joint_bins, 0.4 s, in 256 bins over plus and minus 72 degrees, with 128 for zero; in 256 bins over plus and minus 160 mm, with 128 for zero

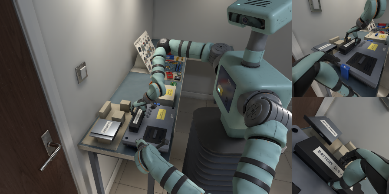R joints 84 47 -101 116 65 -88 141, 455 -124 98, 0 0 -100, 98 -21 0, 43, tips 13 11 105, 18 66 105, 4 67 105. L joints 29 57 -35 108 117 -64 21, 388 139 136, -43 -49 -76, -75 66 0, 81, tips 13 10 103, 18 -89 104, 3 -89 105. Torso joints 336. Base. Camera 402 692 777, 1 -83 -56, -100 -3 2

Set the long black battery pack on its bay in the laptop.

127 127 127 127 126 128 129 91 128 128 128 128 128 128 128 128 128 128 128 128 128 128 128 128 255 128 128 128 128 128 128 128 128 128 128 128 128 128
